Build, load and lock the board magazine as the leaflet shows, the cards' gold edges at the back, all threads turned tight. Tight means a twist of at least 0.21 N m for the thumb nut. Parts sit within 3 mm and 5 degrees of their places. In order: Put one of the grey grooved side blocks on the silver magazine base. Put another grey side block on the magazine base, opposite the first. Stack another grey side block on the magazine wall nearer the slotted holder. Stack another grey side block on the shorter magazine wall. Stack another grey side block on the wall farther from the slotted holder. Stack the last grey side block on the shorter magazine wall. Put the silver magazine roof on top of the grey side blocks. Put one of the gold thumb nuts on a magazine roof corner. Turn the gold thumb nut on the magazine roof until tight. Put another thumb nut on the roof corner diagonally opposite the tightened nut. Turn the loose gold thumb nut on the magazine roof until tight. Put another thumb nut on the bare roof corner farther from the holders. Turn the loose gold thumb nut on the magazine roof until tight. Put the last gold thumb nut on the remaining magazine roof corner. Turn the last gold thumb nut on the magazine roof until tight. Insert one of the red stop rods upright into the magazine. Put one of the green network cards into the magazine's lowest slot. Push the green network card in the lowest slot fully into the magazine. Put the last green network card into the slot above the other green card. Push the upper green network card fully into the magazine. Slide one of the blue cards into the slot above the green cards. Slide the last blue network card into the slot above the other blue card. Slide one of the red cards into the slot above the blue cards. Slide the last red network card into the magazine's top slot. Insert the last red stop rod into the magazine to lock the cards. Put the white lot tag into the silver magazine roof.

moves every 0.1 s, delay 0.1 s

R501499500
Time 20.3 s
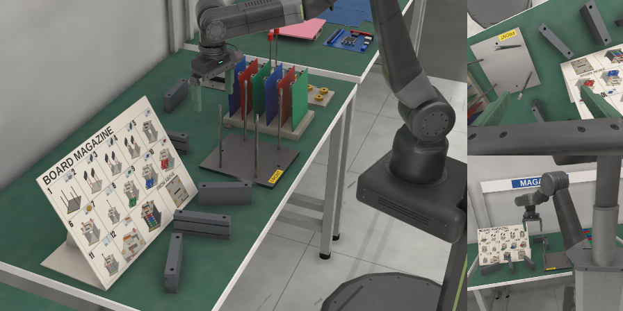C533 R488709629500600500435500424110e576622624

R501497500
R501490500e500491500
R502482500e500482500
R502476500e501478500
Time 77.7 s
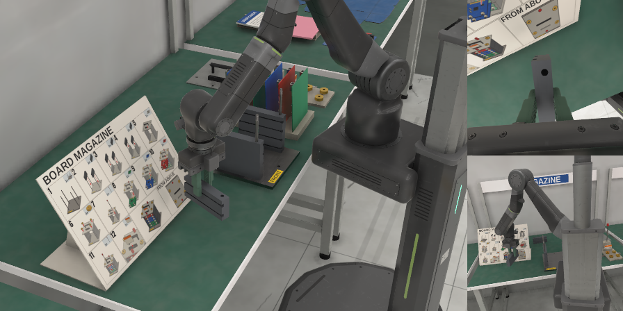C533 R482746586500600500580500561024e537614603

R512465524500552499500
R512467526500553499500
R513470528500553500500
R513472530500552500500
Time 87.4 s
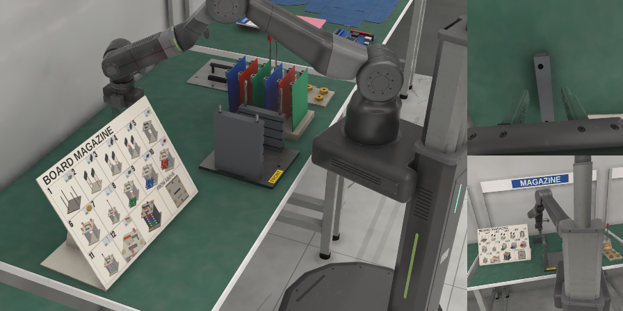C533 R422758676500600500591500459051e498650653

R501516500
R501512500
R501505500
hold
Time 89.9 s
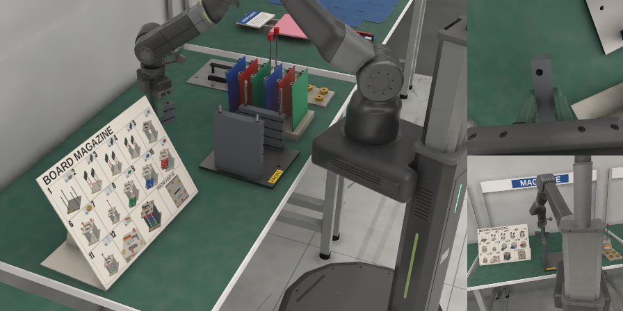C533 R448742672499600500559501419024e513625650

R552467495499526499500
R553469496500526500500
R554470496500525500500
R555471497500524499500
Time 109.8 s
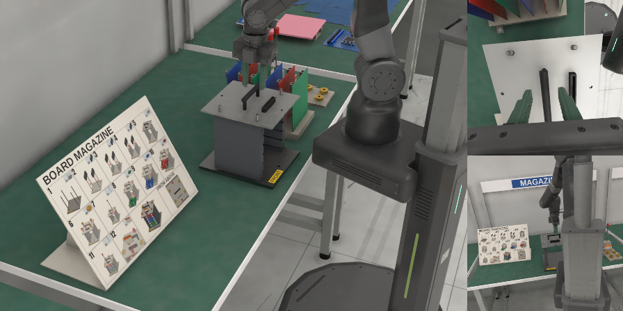C533 R515713661499600500589501455040e576589644

R501479500
R500489500
hold
hold
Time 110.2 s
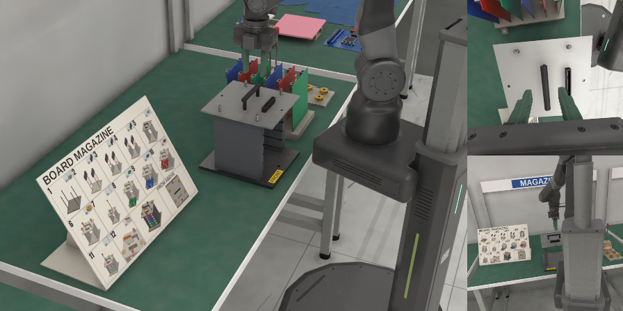C533 R515705661499600500589501455040e585588643

hold
hold
hold
R500500500
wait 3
B499497500
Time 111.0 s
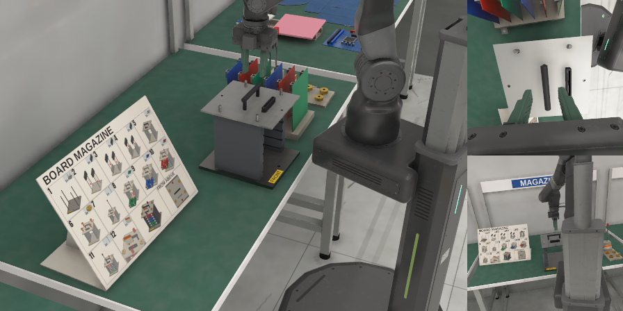C533 R515705661499600500589500455040e584588643

B498489500
B495478500
B493467500
B490457501
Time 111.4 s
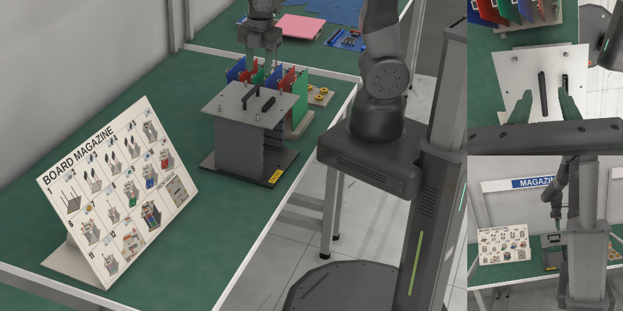C533 R520706664500600500589500455040e588588646

B489449501
B487443500
B486439500
B486438501
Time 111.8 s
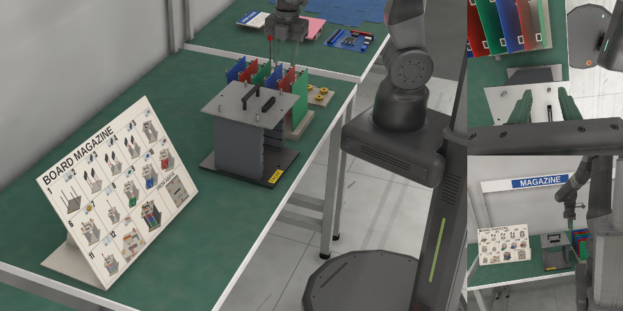C533 R539706679500600500589500455040e606588660

B487439501
B487441500
B488445500
R500500500 B489452500
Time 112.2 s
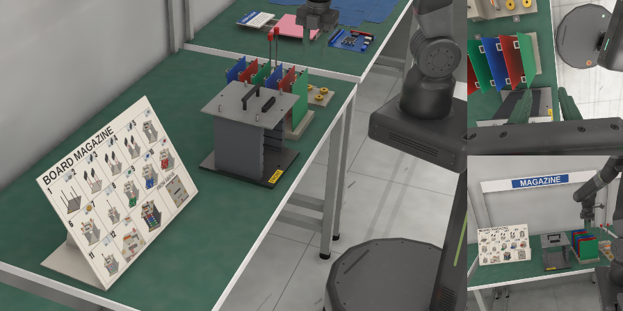C533 R561705695499600500590500456040e629588676

B491461501
B493471501
B496482500
hold
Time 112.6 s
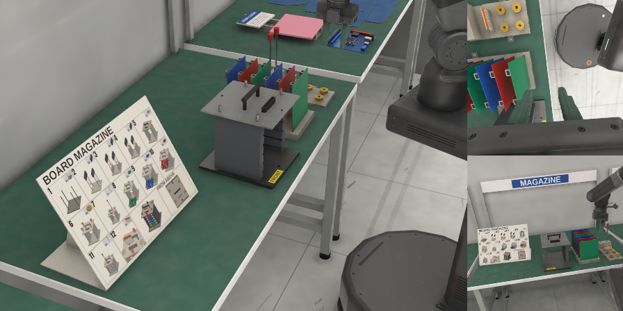C533 R575705705499600500590501456040e643588687

hold
hold
hold
hold
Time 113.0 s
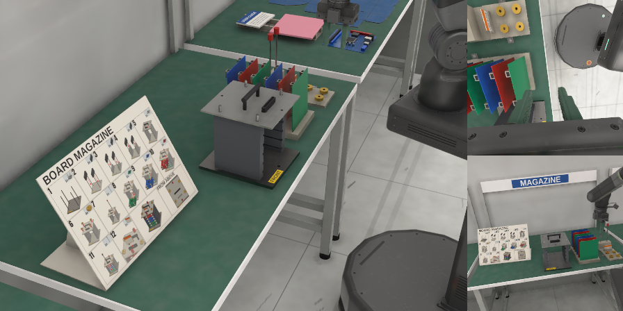C533 R575706705500600500590500456040e644588688

R501504505500501500500
R500510510500502500500
R499520517500503500500
R499530524500504500500
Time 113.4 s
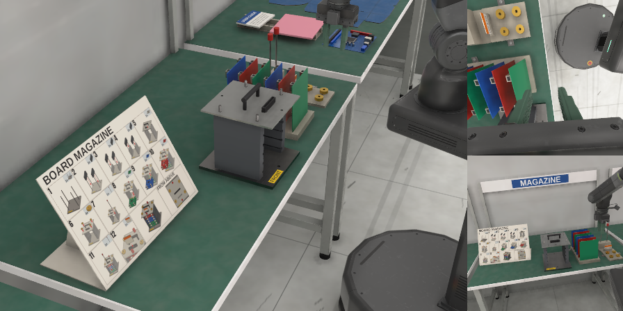C533 R575709708499600500589500454040e642588689

R498540532500505500500
R498547536500507500500
R498550537500508500500
R499550537501508500500
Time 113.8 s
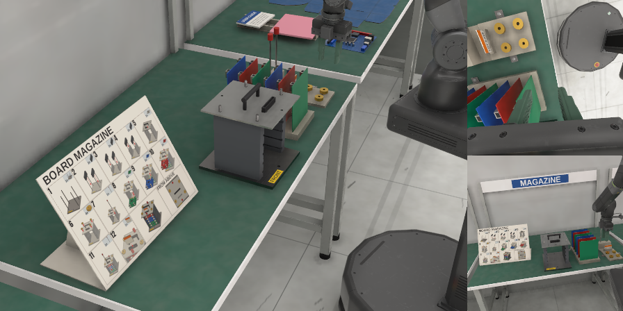C533 R574728722500600499584499446040e624593694

R499551536501508500500
R499551534501509500500
R499548530501510501500
R499543525501510501500
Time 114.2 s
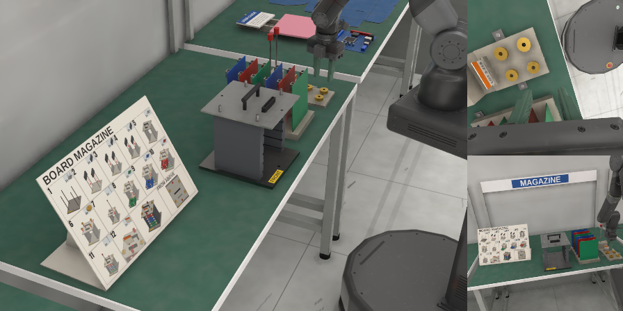C533 R573750738500600499576499435040e600605709

R499532517501508500500
R500521509500505500500
R501509504
R501502501
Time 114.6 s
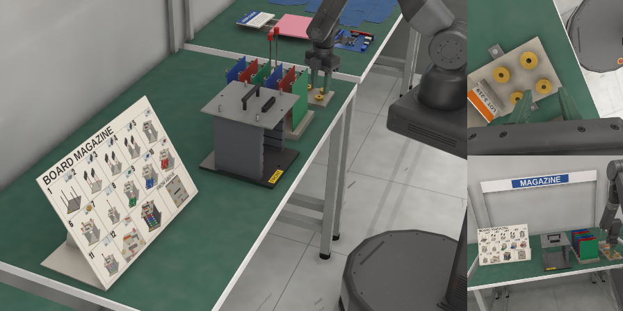C533 R573763744500600499569499428040e589616719

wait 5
R501499499
hold
hold
hold
R500508500
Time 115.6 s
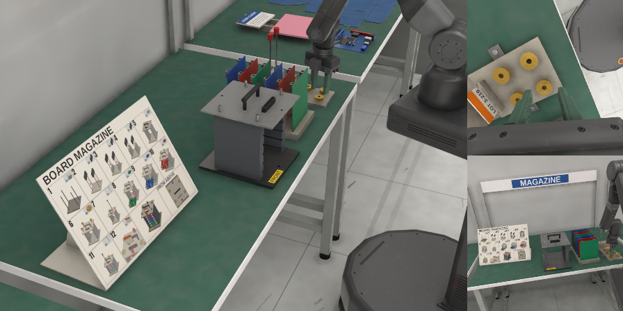C533 R572763744500600500569500428040e588617719

R500517501
R500519501
R500517500
R501510499
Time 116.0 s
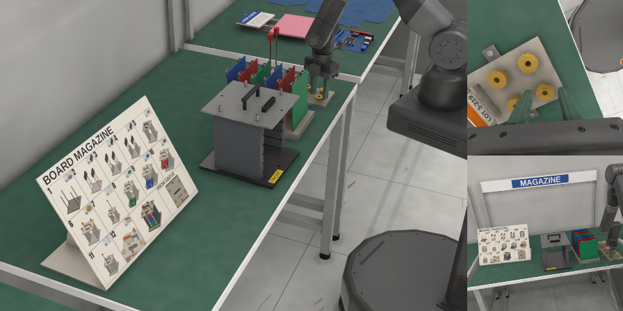C533 R572769745500600500569500428040e584622721

hold
hold
R501499500500500500483
hold
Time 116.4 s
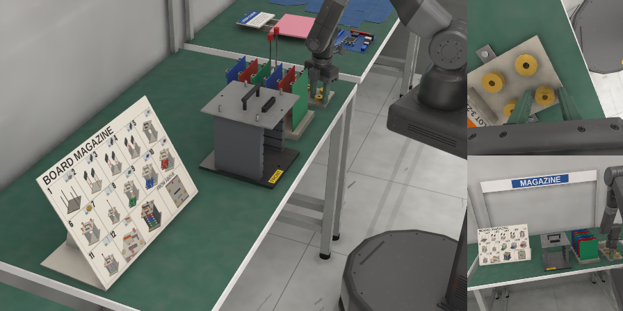C533 R572772744500600500569500428040e582624722

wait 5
R501500500500500500495
hold
hold
R501494500
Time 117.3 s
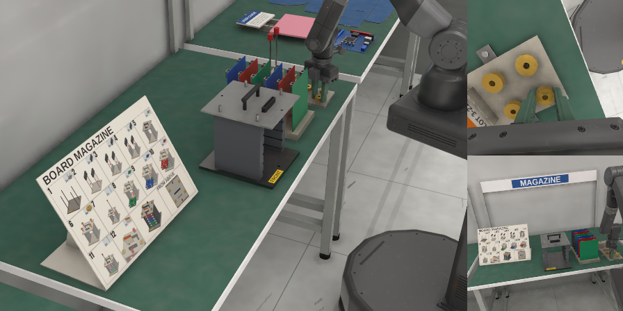C533 R572772745500600499569500428027e582624722

R501487500
R501481499
R500476499
R500466496500496500500
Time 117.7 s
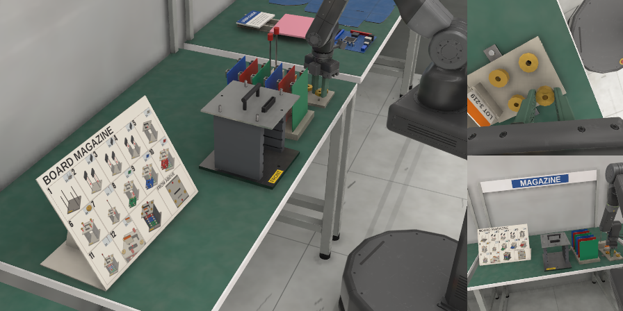C533 R572766744500600500569500428027e585620721

R499455492500490500500
R497447486500482500500
R495444480500475500500
R493445473500468500500
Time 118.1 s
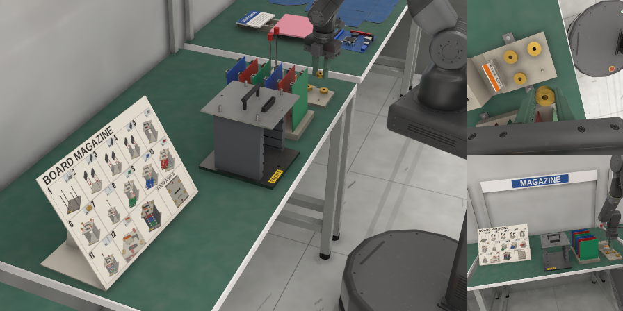C533 R571745740500600500582500443027e599606712

R491448468500462500500
R487456461500457500500
R483464455499454500500
R480473451499452500500
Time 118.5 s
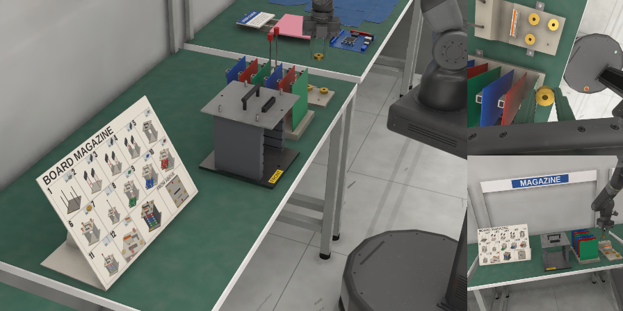C533 R566724724500600501600500501027e617595698

R477481448500451500500
R475489445500451500500
R473494443499452500500
R472498443499453500500
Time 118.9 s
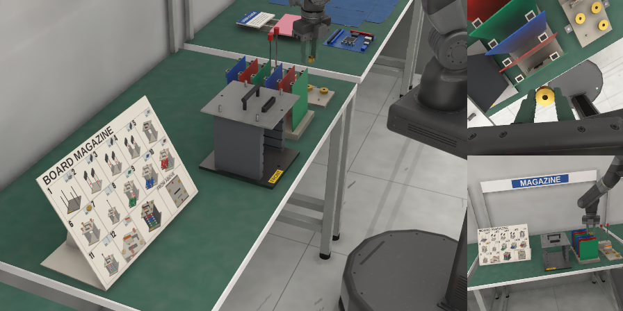C533 R556716701500600501573499569027e621593688

R473500444499454500500
R475502449499458500500
R478503456499464500500
R483503468499473500500
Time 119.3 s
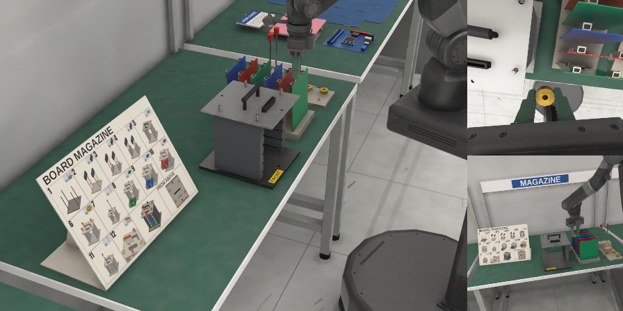C533 R544716677500600501514499599027e614596679

R488503479499482501500
R495502491499492501500
R499500498500498500500
R501500500500500500500
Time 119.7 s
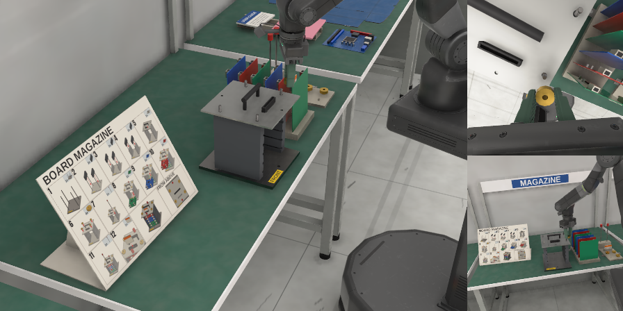C533 R540717669500600500491500600027e610598674

R501500500
hold
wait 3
R501499502
hold
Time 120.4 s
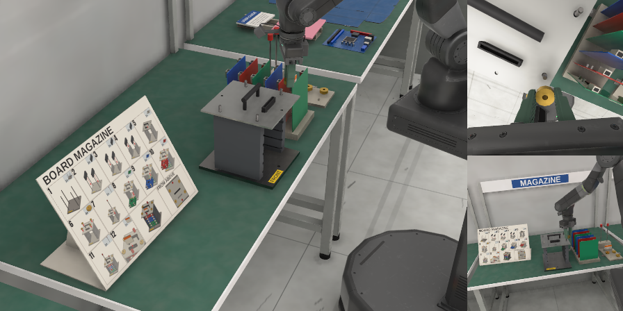C533 R540717669500600500491500600027e610599674

hold
hold
R495501500
R490502499
R489502499
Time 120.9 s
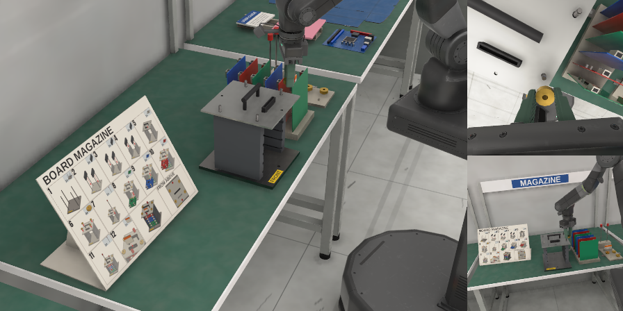C533 R539717669500600500491500600027e609599674

R490501500
R495503500
R499506500
R501507500
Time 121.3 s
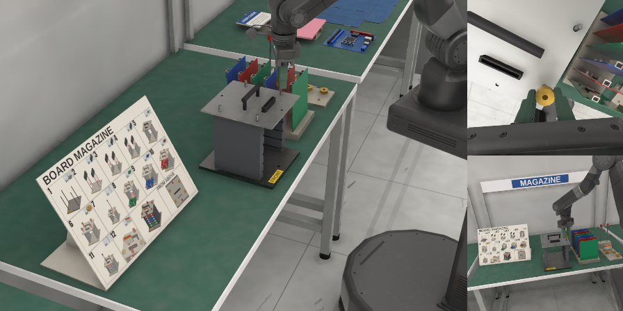C533 R534719669500600500491500600027e605601673

R501506501
hold
R501500500
hold
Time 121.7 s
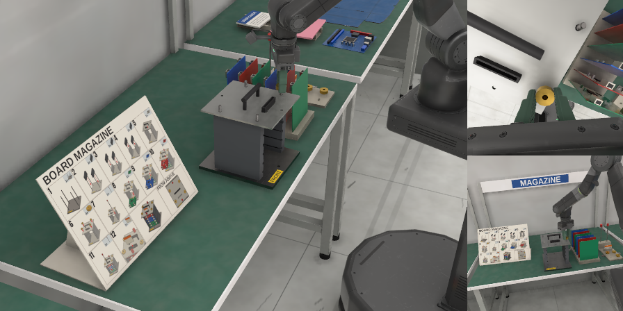C533 R534722669500600500491500600027e604602673

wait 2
R501503501
R501506501
R501506500
R501505500500504500500
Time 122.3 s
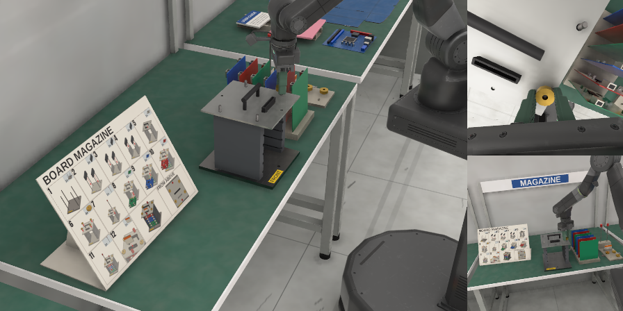C533 R534723669500600500491500600027e603602673

R501502500500525500500
R501503500500547500500
R501503500500557501500
R501503500500559501500
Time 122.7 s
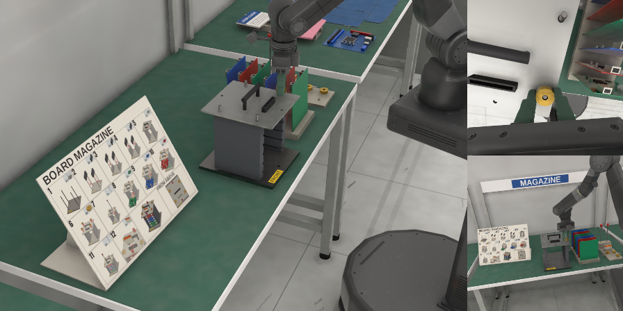C533 R534724669500600500528500596027e602603672

R501502500500559500500
R501502500499560500500
R501502500499560500500
R500502500500559500500
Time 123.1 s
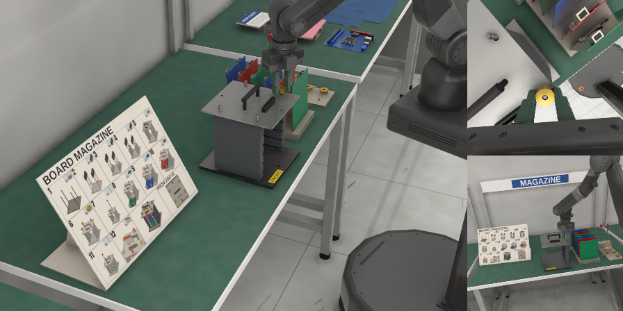C533 R534724669500600500592500538027e603603672

R500502500500559500500
R500502500499560501500
R500502500500560501500
R500502500500559500500
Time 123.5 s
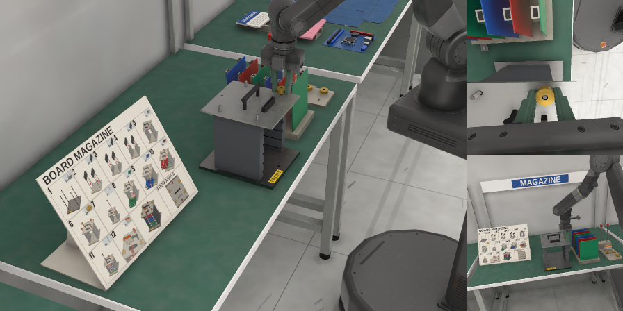C533 R534724669500600500587500451027e602603672

R500502500500559500500
R500502500500560501500
R500502500500560501500
R500502500499559501500
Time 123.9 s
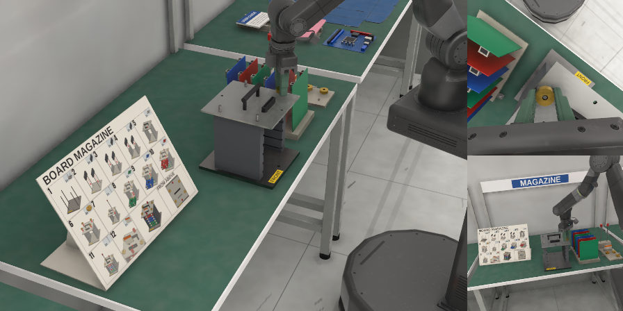C533 R534724669500600501516501401027e602603672

R500502500499559501500
R500502500500560500500
R500502500500560500500
R500502500500559501500
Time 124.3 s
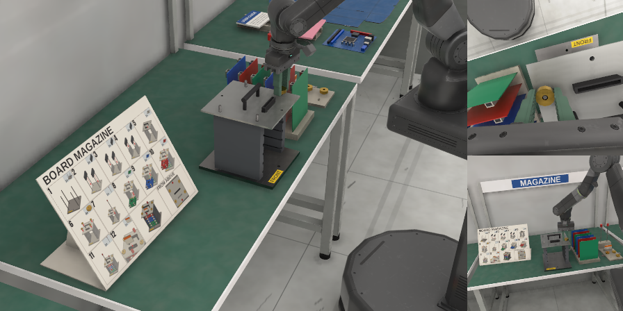C533 R534724669500600501433501426027e602603672

R500502500500559501500
R501502500500555501500
R500501500500535501500
hold
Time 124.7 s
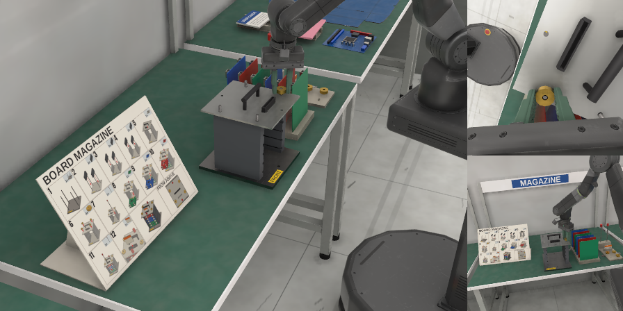C533 R534724669500600501400500504027e602603672

hold
hold
R500501500500501501510
R500500500500497501500
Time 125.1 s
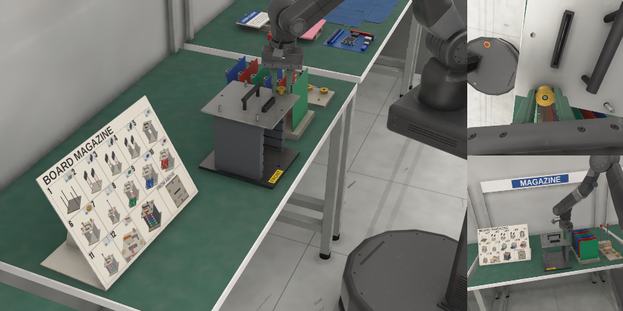C533 R534724669500600500401500514027e602603672

R500500500500476500500
R500500500500455500500
R501500500500446500500
R502499501500444500500
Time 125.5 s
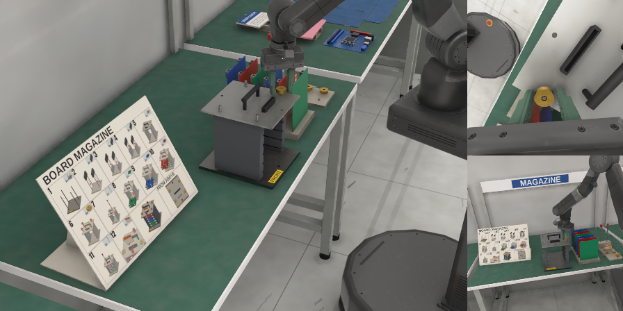C533 R534724669500600501405500469037e602603672

R501499501500444500500
R501499500500444500500
R501499500500444500500
R501499501500444500500
